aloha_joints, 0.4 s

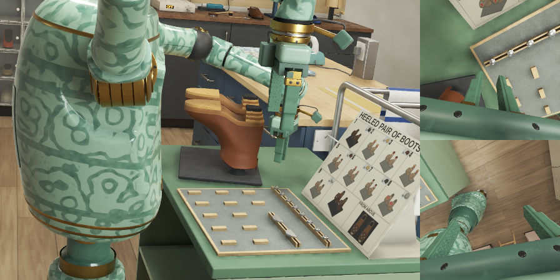R joints 13 130 10 122 164 -100 61, 319 -352 432, 0 0 -100, 0 -100 0, 110. L joints 82 59 -93 80 112 -90 19, 500 419 116, -2 0 -100, -49 -87 1, 25. Torso joints 368. Base. Camera 84 -1454 702, 11 95 -28, 99 -8 10
[1.438, 1.030, -1.631, 1.395, 1.962, -1.563, 0.332, 0.22, 0.221, 2.267, 0.176, 2.121, 2.859, -1.750, 1.061, 1.00, 0.368, 0.000, 0.000, 0.000]

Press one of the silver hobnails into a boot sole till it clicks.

[1.341, 0.976, -1.632, 1.337, 1.878, -1.445, 0.296, 0.22, 0.221, 2.267, 0.175, 2.122, 2.859, -1.750, 1.062, 1.00, 0.368, 0.000, 0.000, 0.000]
